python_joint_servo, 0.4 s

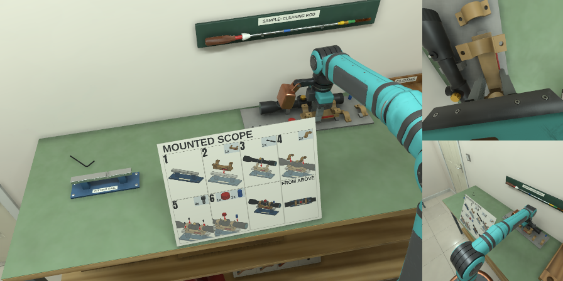R joints -3 8 97 0 75 -86, 735 32 899, 0 0 -100, -100 2 0, 31. Base. Camera -146 485 1757, 70 -6 -72, -15 -99 -7
arm.servo_j([-0.047, 0.143, 1.686, 0.002, 1.308, -1.500])
arm.gripper.move(0.031)
base.move(0.000, 0.000, 0.000)

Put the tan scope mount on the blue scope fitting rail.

arm.servo_j([-0.157, 0.110, 1.600, 0.000, 1.428, -1.391])
arm.gripper.move(0.001)
